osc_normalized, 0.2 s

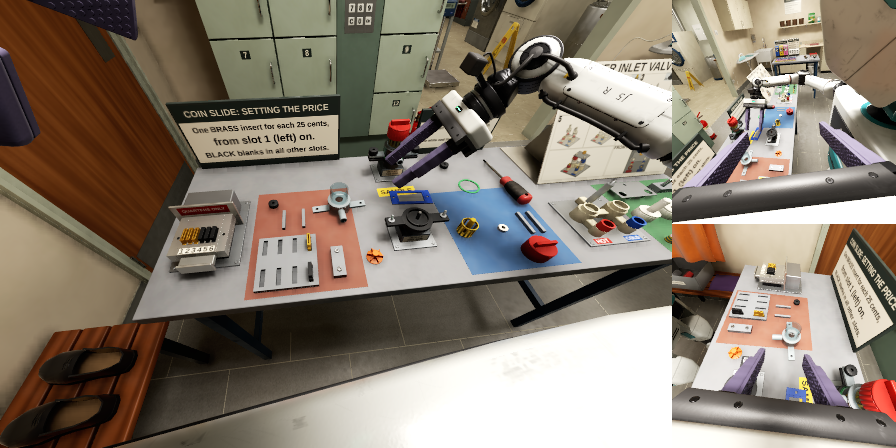R 505 -233 139, 11 67 -74, 99 -17 0, 69. L 295 73 426, 7 -89 -45, -100 -9 3, 128. Base. Head -13 52. Camera 144 -16 451, 61 -14 -78, -22 -98 0

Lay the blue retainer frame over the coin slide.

[0.018, -0.283, -0.053, -0.029, 0.006, -0.012, -0.07, 0.000, 0.000, 0.000, 0.000, 0.000, 0.000, -1.00, 0.000, 0.000, 0.000, 0.000, 0.000]
